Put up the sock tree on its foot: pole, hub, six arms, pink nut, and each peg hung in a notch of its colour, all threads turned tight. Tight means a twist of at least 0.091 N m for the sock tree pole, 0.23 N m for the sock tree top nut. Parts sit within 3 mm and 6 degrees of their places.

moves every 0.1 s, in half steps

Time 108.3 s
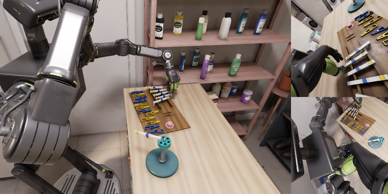C536 R441556385418556512551561561049t515515624i521579625m504579625r488580622l473582610e455561305 L548670504499600499458500591019t515470624i524436626m506436625r490460566l479461559e467606527

L501516506
L498502500
hold
hold
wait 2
L499496496
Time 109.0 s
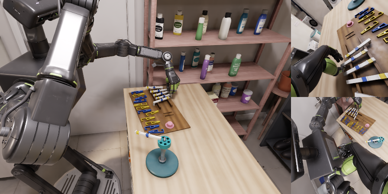C536 R441556385418556512551561561049t515515624i521579625m504579625r488580622l473582610e455561305 L548672505499600500457500590019t515470624i524436626m506436625r490460566l479461559e467607527

L498494492
hold
hold
hold
L496506499
L494514501
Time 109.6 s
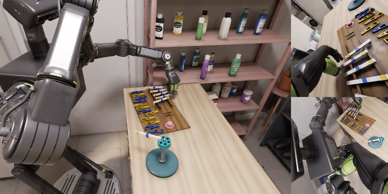C536 R441556385418556512551561561049t515515624i521579625m504579625r488580622l473582610e455561305 L548672504500600500457500590019t515470624i524436626m506436625r490460566l479461559e467607527

L494518499
L496518499
L498514498
L498512498
L497506496
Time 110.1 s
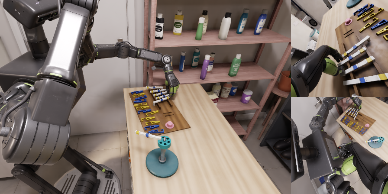C536 R441556385418556512551561561049t515515624i521579625m504579625r488580622l473582610e455561305 L547677504499600500457500590019t515470624i524436626m506436625r490460566l479461559e468609526

hold
hold
hold
Lt500495500i500506500m500505500
hold
Lt500495500i500506500m500505500
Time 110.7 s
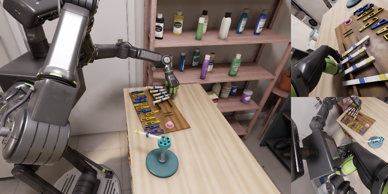C536 R441556385418556512551561561049t515515624i521579625m504579625r488580622l473582610e455561305 L547678504499600500457500590011t515466624i524441626m506440625r490460566l479461559e468609525

Lt500495500i500507500m500505500
Lt500500499i500507500m500505500
Lt500498499i500503499m500501499
Lt501490497i499504498m499503498r500500499l500500499
Lt502481494i498505497m499505497r500500497l500500497
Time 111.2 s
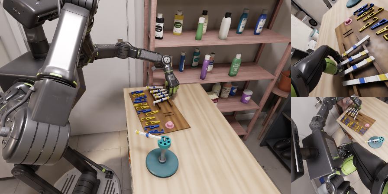C536 R441556385418556512551561561049t515515624i521579625m504579625r488580622l473582610e455561305 L547678504499600500457500590008t515467624i524445626m506443625r490460566l479461559e468609526

Lt503477492i497509496m499509496
L498498498r500500497
L498488498t503480493i498511496r500500497l501499498
L498472498l501499498
L495456485r500500497l501499498
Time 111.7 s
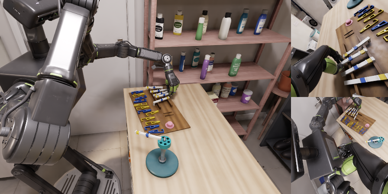C536 R441556385418556512551561561049t515515624i521579625m504579625r488580622l473582610e455561305 L547674504500600500457500590006t515464624i524444626m506443625r490460561l479460555e467608526

L490444459500498500500m500510495l500500498
L483442434500498498500r500499497l500500498e485472519
L479450412500498498500e487474515
L477456401501498496500r500499498l500499498e494480509
L476460399501498494500e501484504
